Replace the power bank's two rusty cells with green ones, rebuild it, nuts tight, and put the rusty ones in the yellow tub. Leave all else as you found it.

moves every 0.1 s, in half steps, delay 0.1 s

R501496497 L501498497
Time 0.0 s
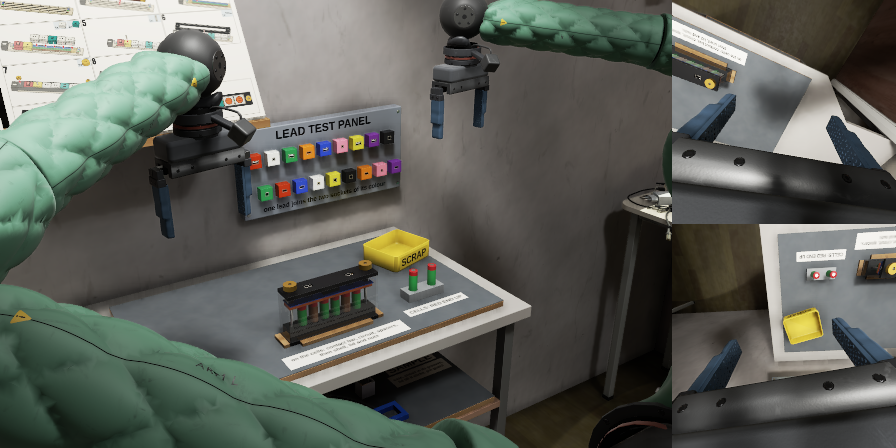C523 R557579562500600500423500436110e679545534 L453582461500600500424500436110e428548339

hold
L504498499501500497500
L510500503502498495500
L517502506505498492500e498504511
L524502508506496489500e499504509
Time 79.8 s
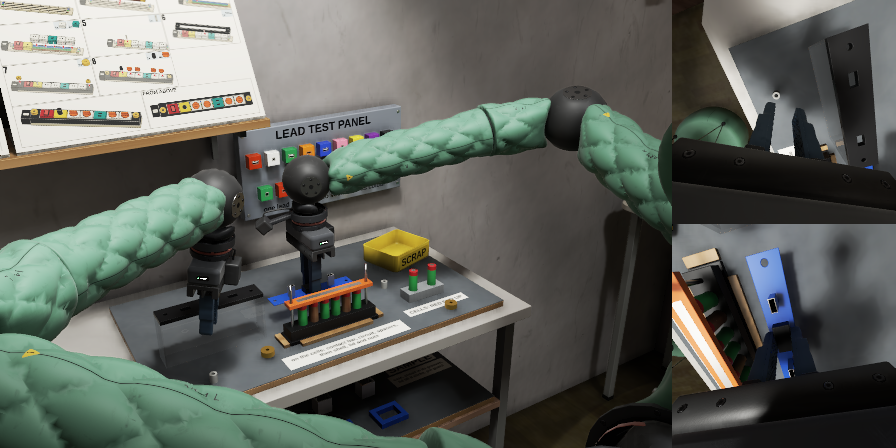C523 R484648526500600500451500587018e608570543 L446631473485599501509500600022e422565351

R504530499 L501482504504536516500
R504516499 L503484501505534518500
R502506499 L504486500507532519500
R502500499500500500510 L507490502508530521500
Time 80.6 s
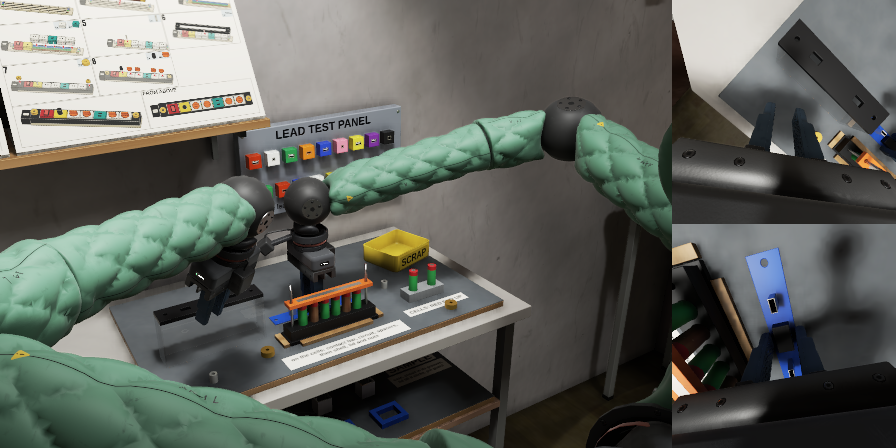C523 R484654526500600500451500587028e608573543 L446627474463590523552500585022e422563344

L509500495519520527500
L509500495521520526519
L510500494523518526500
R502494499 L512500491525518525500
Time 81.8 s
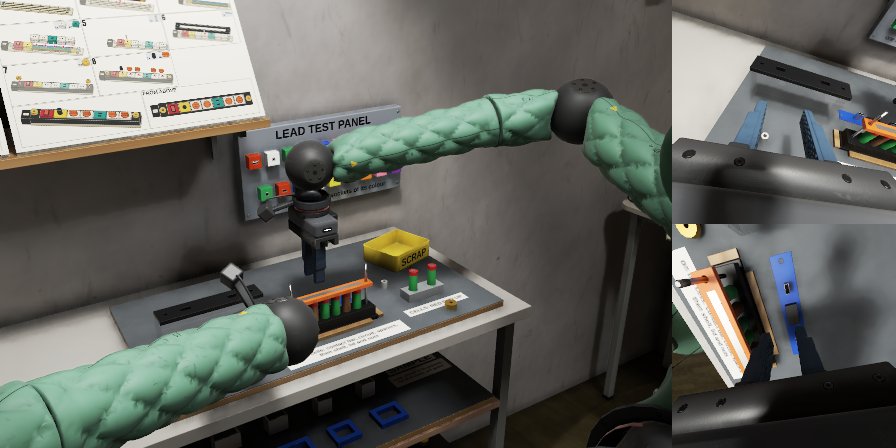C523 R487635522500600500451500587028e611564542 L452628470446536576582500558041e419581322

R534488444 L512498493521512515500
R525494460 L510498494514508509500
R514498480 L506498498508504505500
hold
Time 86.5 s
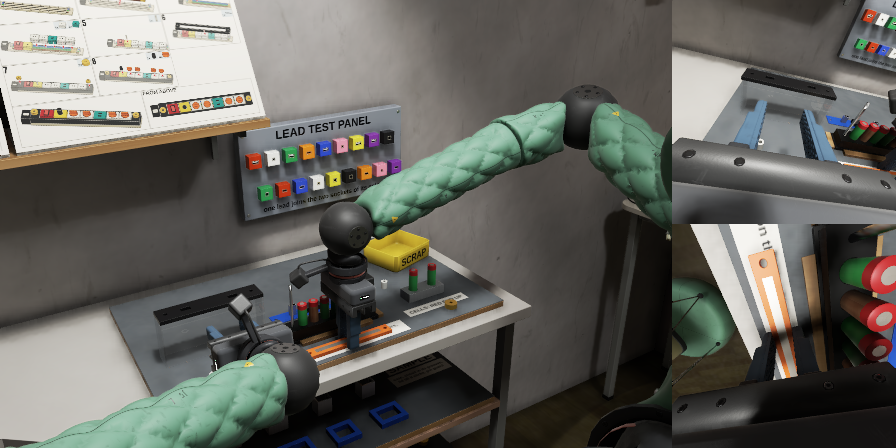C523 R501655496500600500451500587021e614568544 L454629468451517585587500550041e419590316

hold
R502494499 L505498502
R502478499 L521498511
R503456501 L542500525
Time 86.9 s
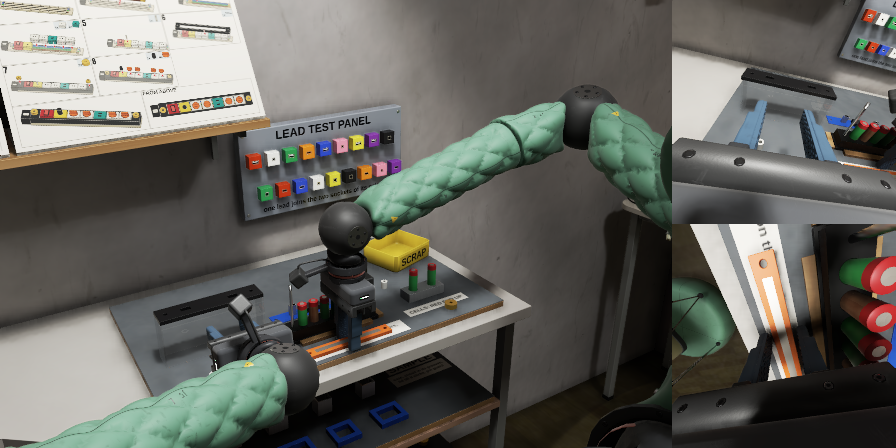C523 R501655496500600500451500587031e614567544 L454629468451517585587500550041e419590316

R503434503 L564502539e489490594
R504424509 L579502549e491490617
R503430525 L587502554500500500500e496494630
R501446540 L590504555e506500637
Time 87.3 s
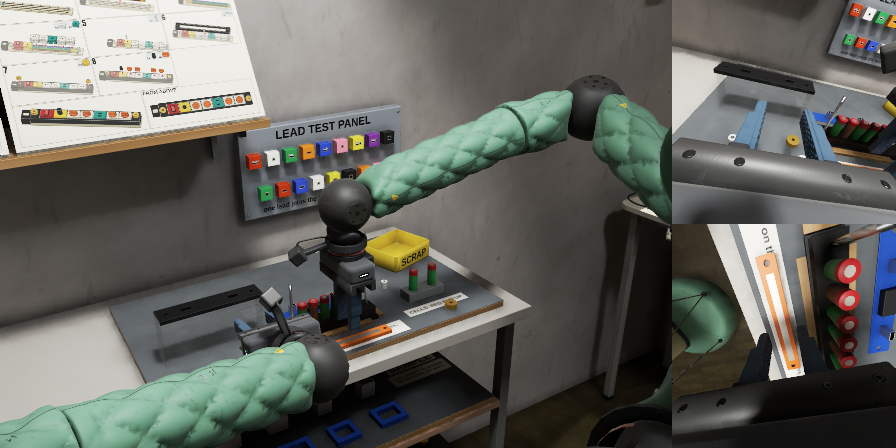C523 R501643497500600500451500587031e616562543 L466630476451517586587500550041e417588334

R501468558 L588504556e511504633
R501482568 L590504555e517504633
R500490560 L590502555e526506634
R501494542 L590502555e530510628
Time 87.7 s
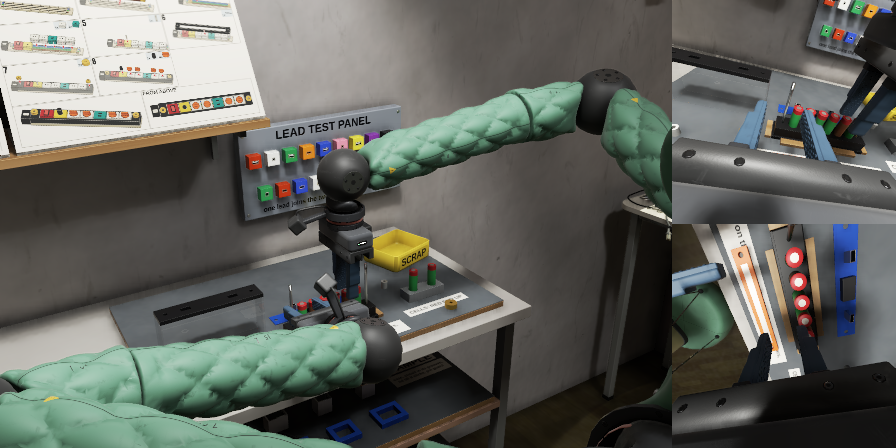C523 R501635510500600500451500587031e622561543 L486631490451517585587500550041e421588370

R502496521 L585504553e536510621
L578502551
R501496497 L550502552
L522504552
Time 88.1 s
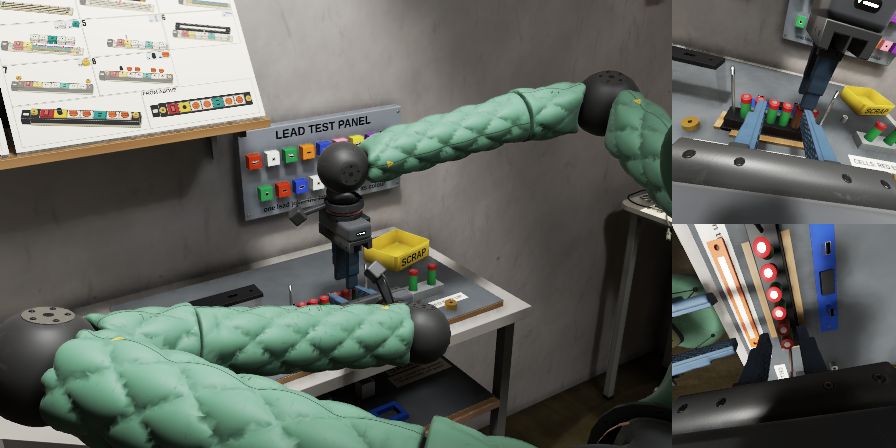C523 R501635514500600500451500587031e622561543 L503632502451517585587500550041e428589393

L495502549
L482500543
L478500536
L482498531e501502504
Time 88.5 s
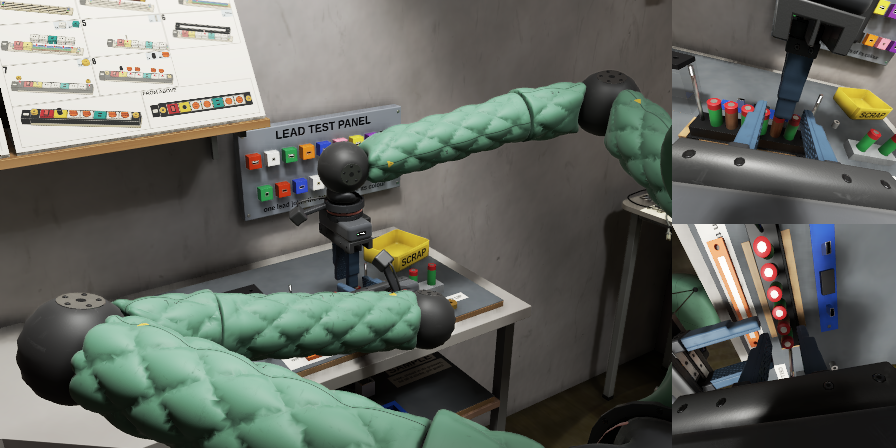C523 R501635514500600500451500587031e622561543 L503633511451517585587500550041e430590396

L489496517
L498496505
hold
hold
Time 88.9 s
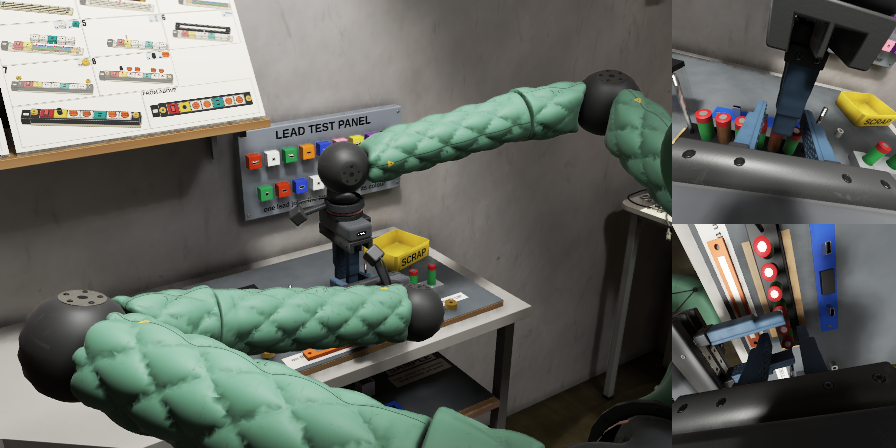C523 R501635514500600500451500587031e622561543 L500634516451517585587500550041e430589397

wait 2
L499498496
R499498496
L499496496
hold
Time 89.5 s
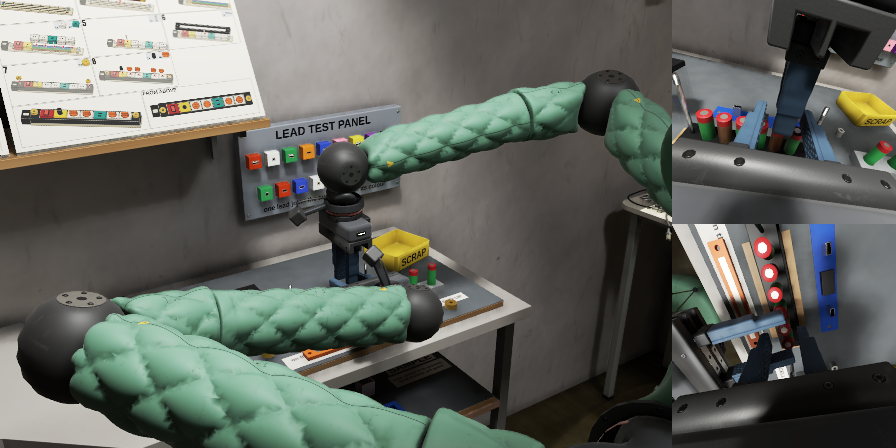C523 R501635514500600500451500587031e622561543 L500634516451517585587500550041e430589396

hold
hold
R501508497 L501508497
R501520497 L501516497
R500526500 L499520498
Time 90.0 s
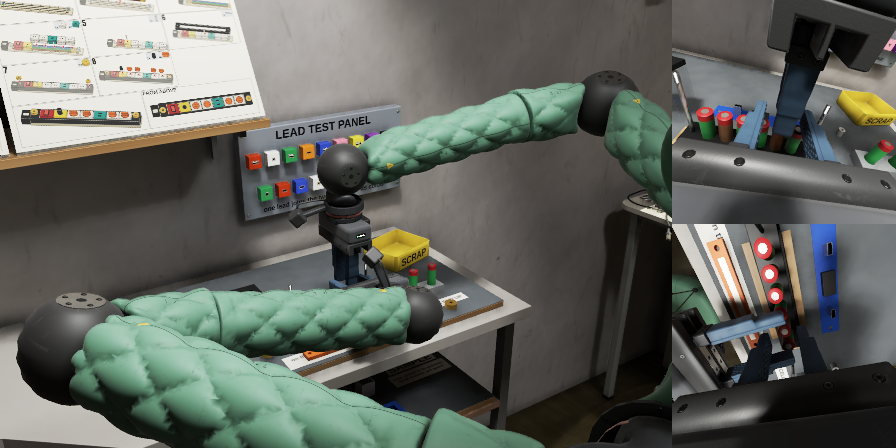C523 R501637514500600500451500587031e622561544 L500635515451517585587500550041e430590396

R500524500 L499516498
R501522497 L501520497
R499520498 L501524497
R498512501 L499526498
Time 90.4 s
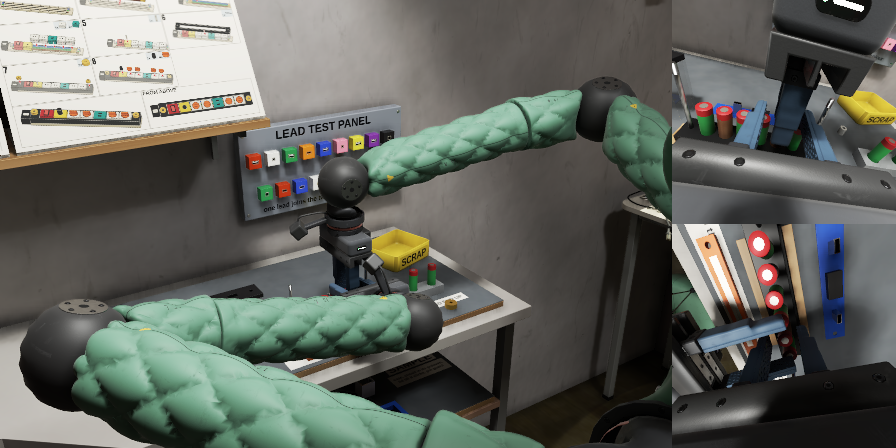C523 R501642514500600500451500587031e621564544 L500636515451515586587500550041e430592397

hold
R500498500
R499498498501500502476 L501526497
hold
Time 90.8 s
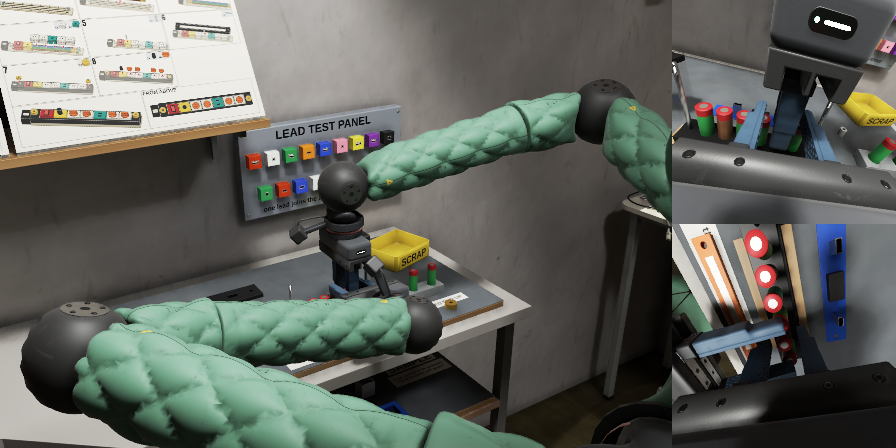C523 R501643514500600500451500587031e621565545 L500636515451513586587500550041e430593397

R502496499500500500500 L501526497
hold
R502494499
R502490499
R502484499
R502478499
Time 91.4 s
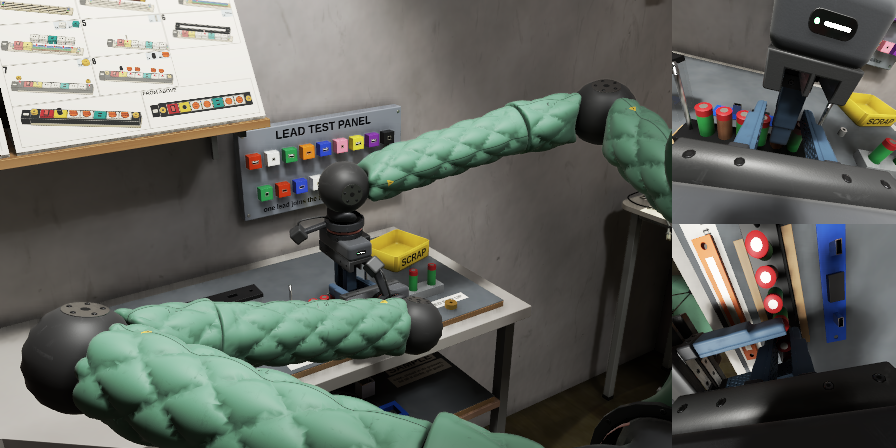C523 R500643514500600500451500587015e621566545 L500636516451513586587500550041e430593397

R502472499e496488495
R502472499
R501466497
hold
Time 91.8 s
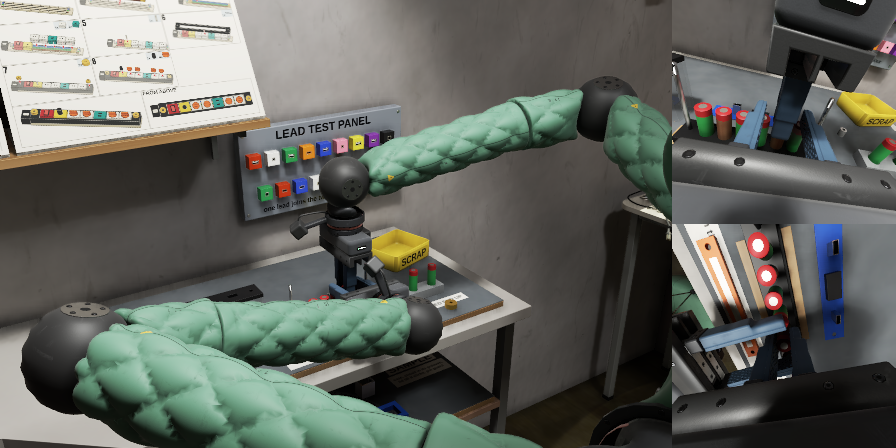C523 R501641514499600500451500587015e622564544 L500636516451513586587500550041e430593397

R502482499
hold
hold
R499486498
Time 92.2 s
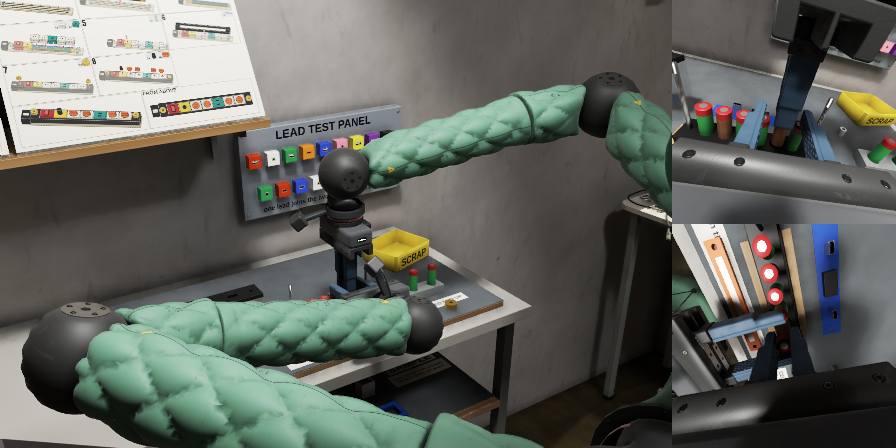C523 R501637514500600500451500587015e622562544 L500636515451513586587500550041e430593397

R499470498
R499450498
R502440499
R502436499
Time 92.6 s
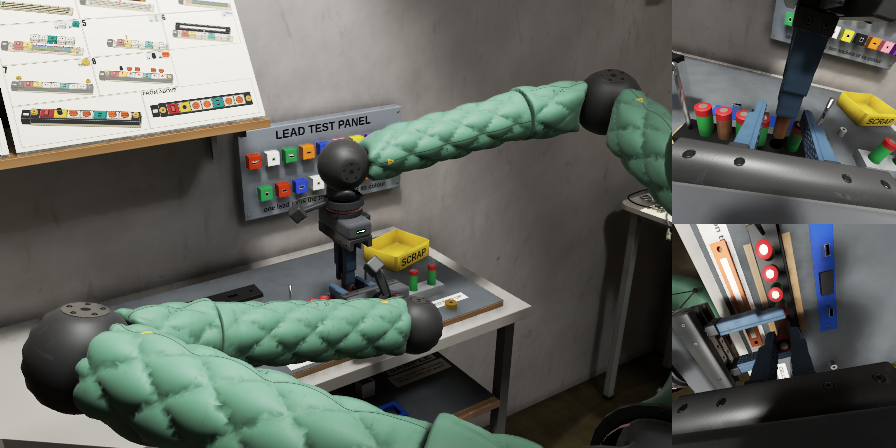C523 R501632514500600500451500587015e622560543 L500636516451513586587500550041e430593397

R501436502e499476492 L501524497
R508458516e507484495 L501512497
R517484534 L500500496
R530504561 L504488494
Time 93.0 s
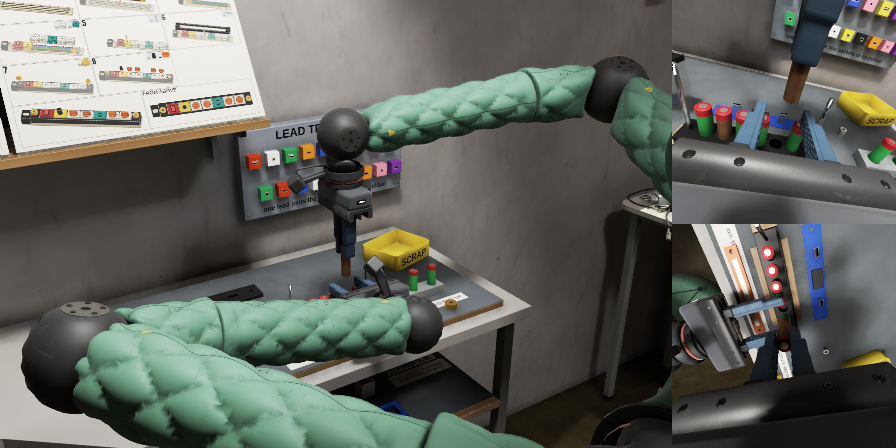C523 R501620515500600500451500587015e624555542 L500636515451514586587500550041e430593397

R542508582 L508478488e498480494
R548512591 L520476469
R548512591 L527484449
R547514593e541530512 L521494438
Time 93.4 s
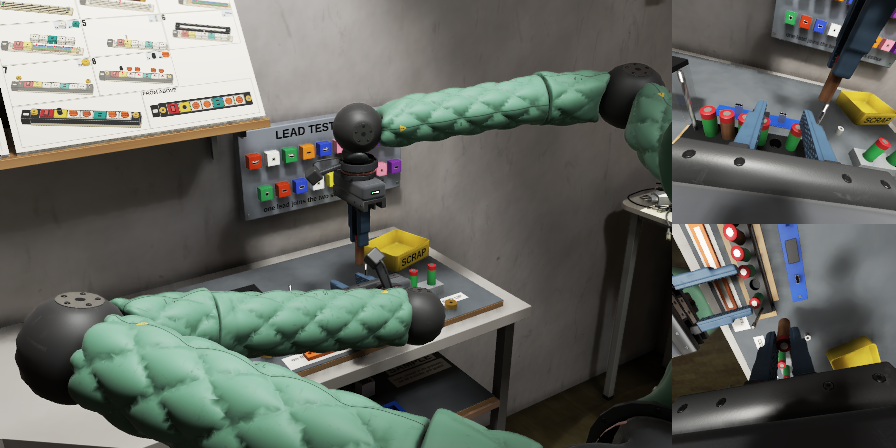C523 R509622532500600500451500587015e635559544 L501633513451517586587500550041e430589396

R545516594e538526509 L502496439
R544516599e533528509 L471496442
R546516598500500500500e529530508 L446498448
R546514596e526528507 L444498460
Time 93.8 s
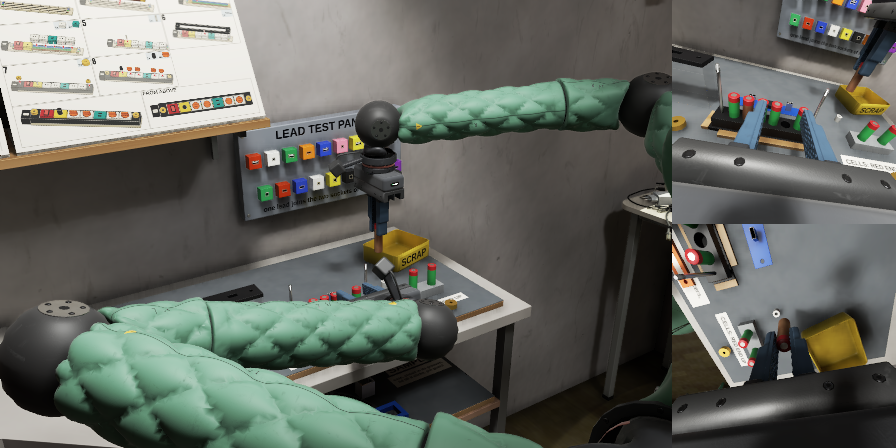C523 R520627556500600500451500587015e647565547 L500632499451517585587500550041e425589383

R544514592e520530507 L457498472
R544514592e517528506 L475498486
R542514587e508524505
R532510567e501518504
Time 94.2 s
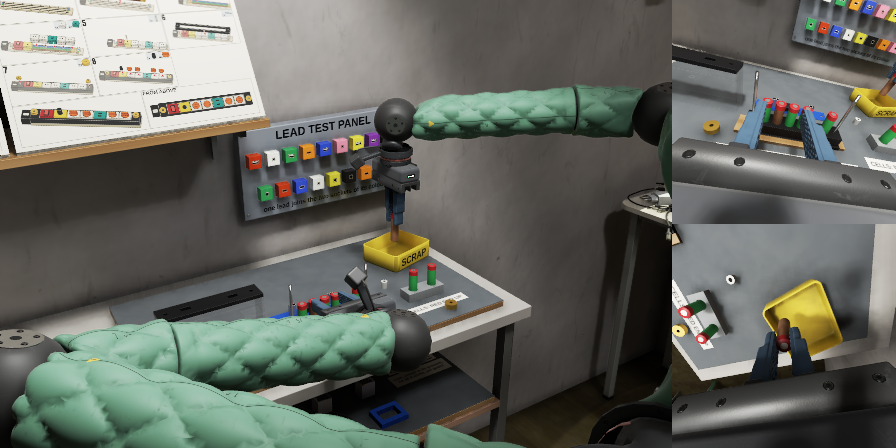C523 R528630574499600499451500587015e653569547 L492633494451517586587500550041e422589376

R524506546e497514503
R510500520
hold
R499496498
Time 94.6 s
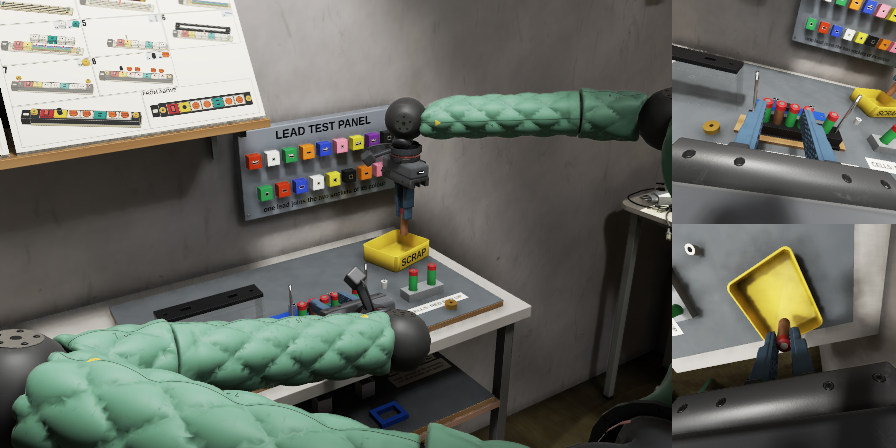C523 R533632585499600499451500587015e655570548 L492633495451517585587500550041e422589375

hold
R501500497
R499518496
R499536496
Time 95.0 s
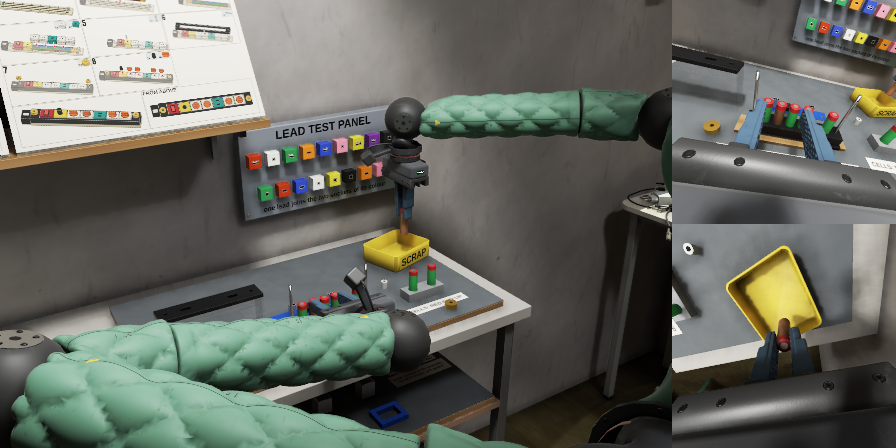C523 R533632585500600500451500587015e655571548 L492633495451517585587500550041e422589376

R497544497
R497538499501500502500
R499528496
R500520496
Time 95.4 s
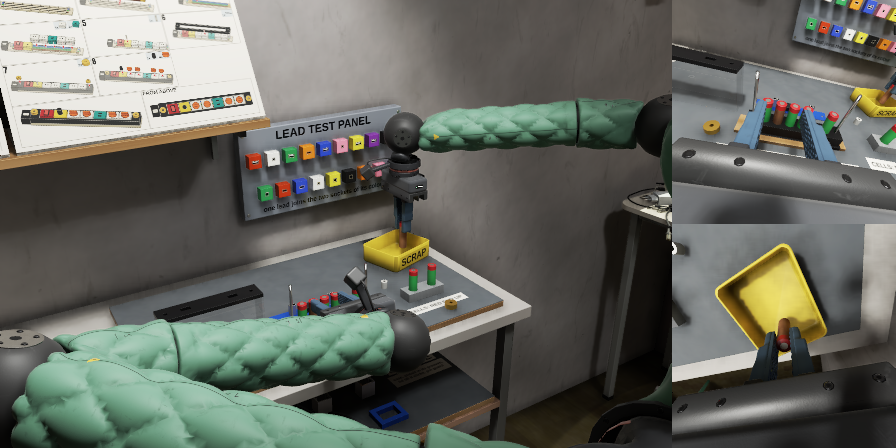C523 R533641585499600500451500587015e655574548 L492633495451517585587500550041e422589376

hold
R499500498500500500511
hold
hold
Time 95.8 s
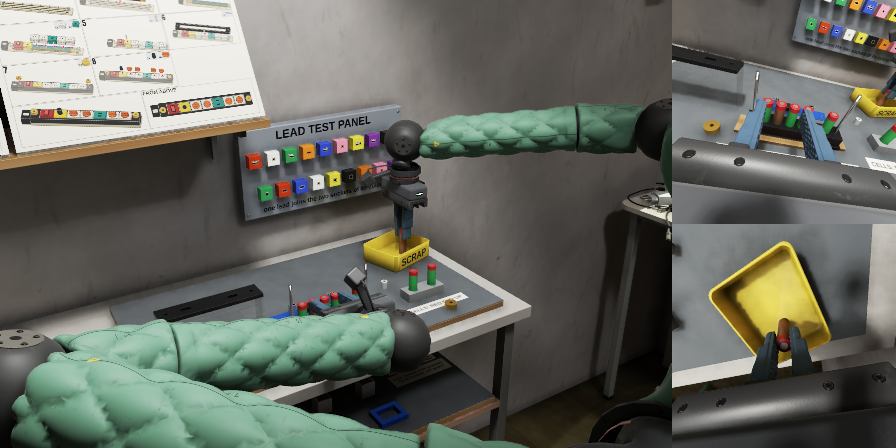C523 R533644585499600500451500587015e655576549 L492633495451517585587500550041e422589376

hold
R501492497
R501474497
R500452494e484482498
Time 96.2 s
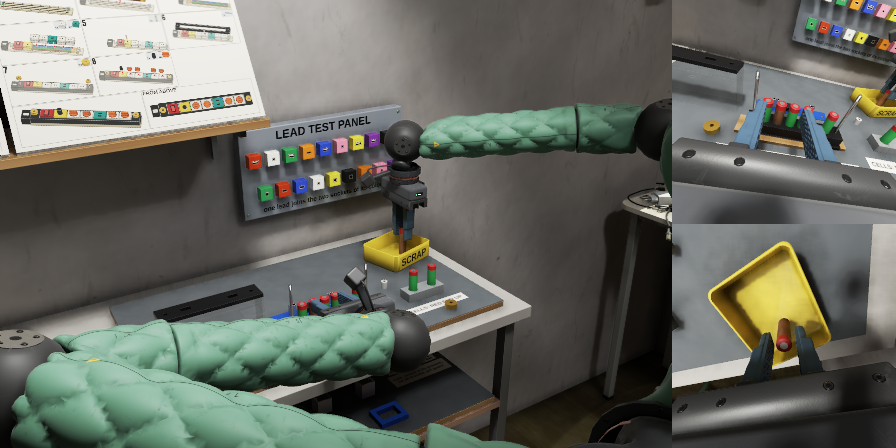C523 R533644585499600500451500587026e655576549 L492633495451517585587500550041e422589376

R500440483
R502444465
R502464444
R501484425
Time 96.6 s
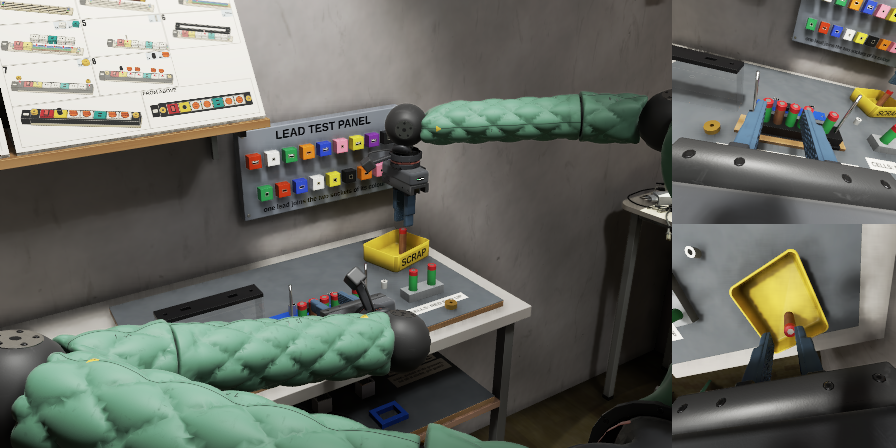C523 R533633582499600500451500587026e656571548 L492633494451517585587500550041e422589375

R502500409
R502506399499500498505e497496499
R502510394e497494499
R500510395e494498500
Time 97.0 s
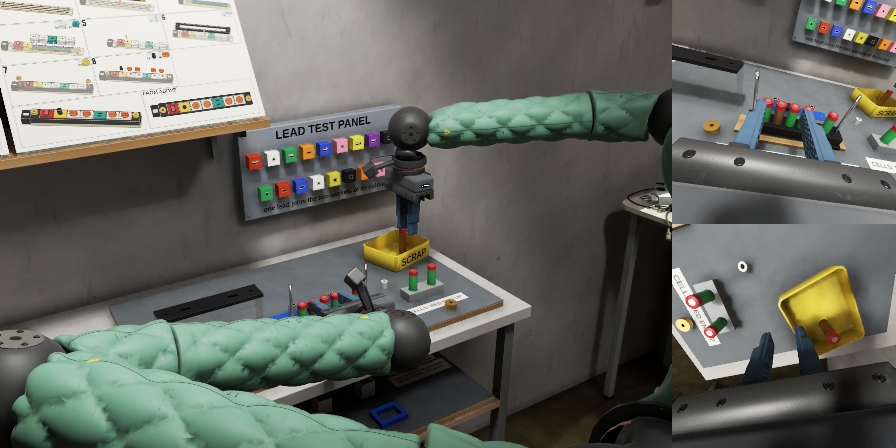C523 R533633563499600500451500587026e659569547 L492633495451517585587500550041e422589376

R502510400500500500500e492500501
R502508409
R501506429
R500502451
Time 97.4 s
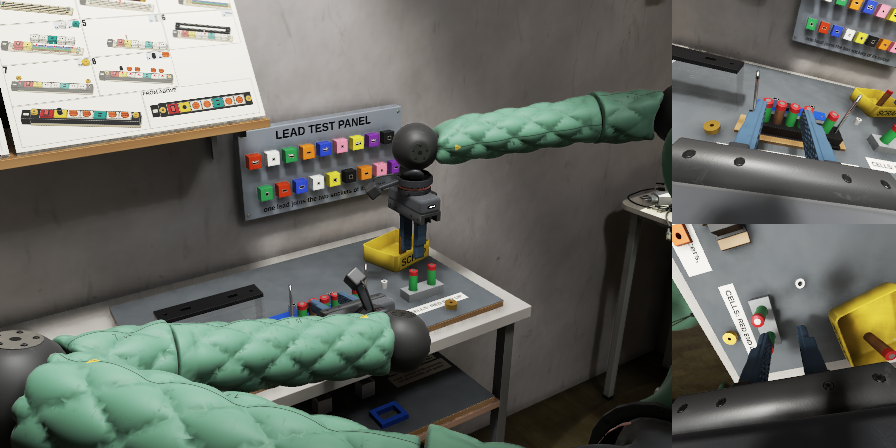C523 R534636543499600500451499587031e660568546 L492633495451517585587500550041e422589376

R500500472
R500498489
hold
hold
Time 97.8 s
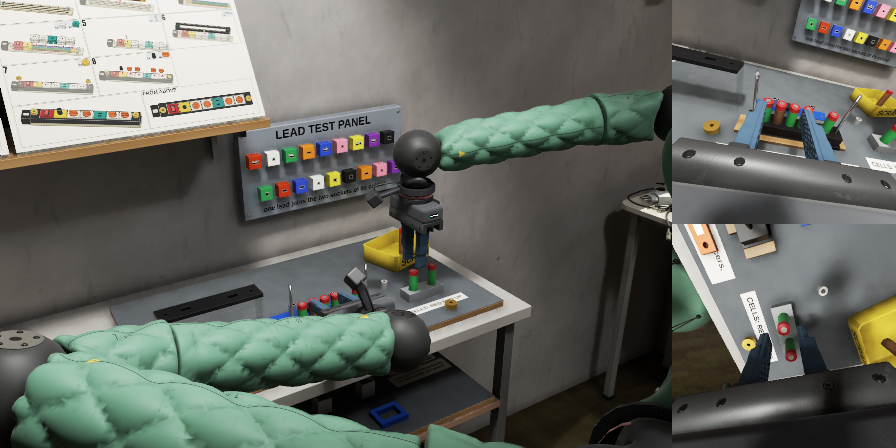C523 R534636536499600500451500587031e660568546 L492633495451517585587500550041e422589376

R499508498
R499520496
R499526496
R499524496
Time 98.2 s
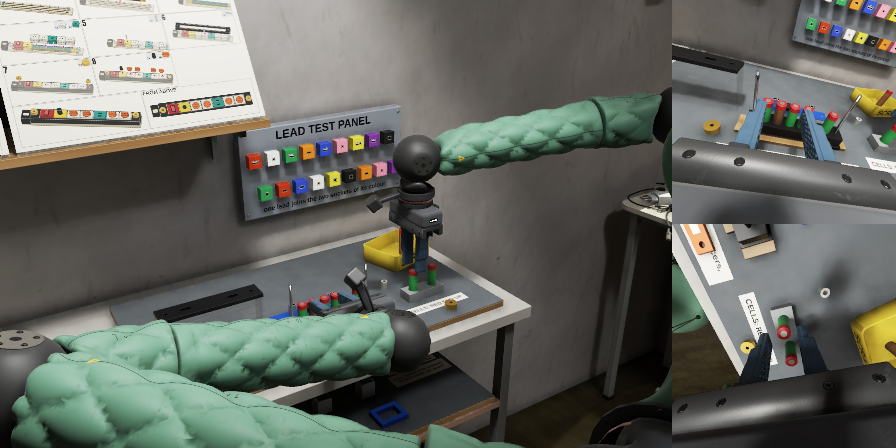C523 R534639536499600500451500587031e659569547 L492633495451517585587500550041e422589376

R499522498
R499518498
R501510497
hold
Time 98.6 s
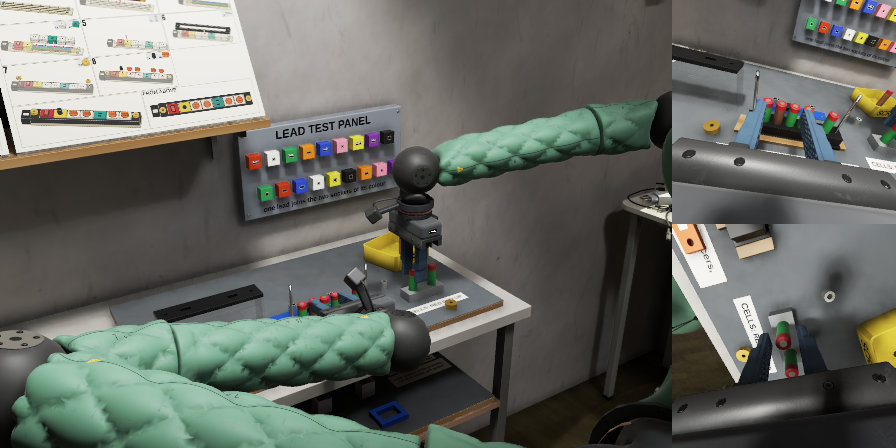C523 R534645536499600500451500587031e659571547 L492633495451517585587500550041e422589376

hold
R499496496500500500482
Re487496501
hold
hold
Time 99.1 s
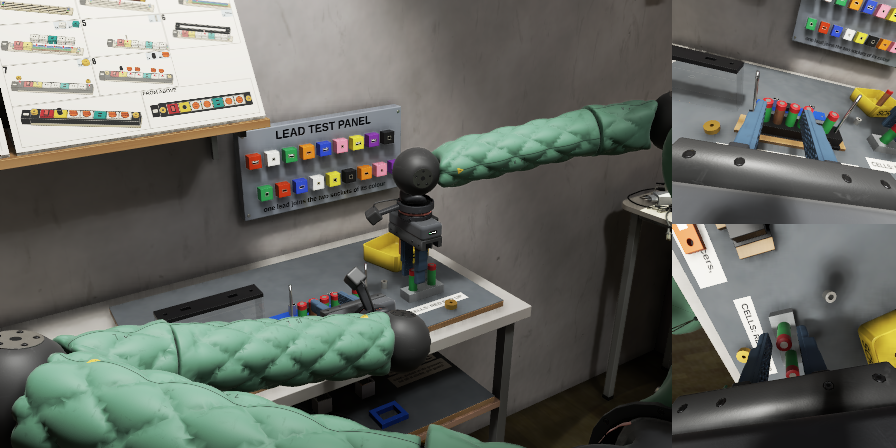C523 R534645536499600500451500587030e659571547 L492633495451517585587500550041e422589376

R501496497
R501482497
R501468497502500499496
R499458498
